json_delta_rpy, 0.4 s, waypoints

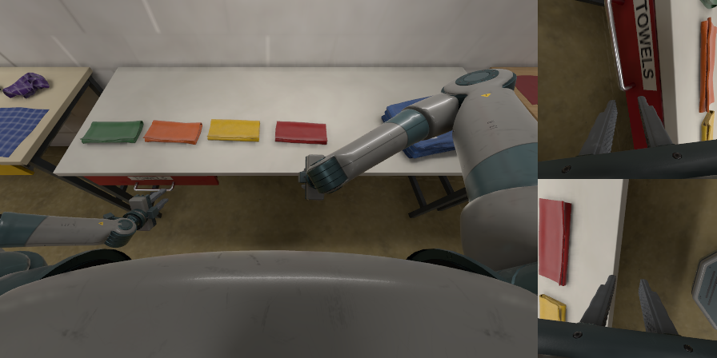R 442 -134 932, 43 -1 -90, -90 2 -43, 39. L 439 463 781, 75 0 -66, 66 0 75, 35. Base. Head 0 62. Camera 119 2 1546, 47 0 -88, 0 -100 0

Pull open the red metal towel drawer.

{"right": {"position": {"x": -0.1, "y": -0.3, "z": -0.1}}, "left": {"position": {"x": 16.7, "y": 107.9, "z": -45.0}, "rotation": {"roll": 0.0, "pitch": -3.1, "yaw": -0.3}}, "base": {"forward": 0.1, "left": 0.0, "turn_left": 0.0}}
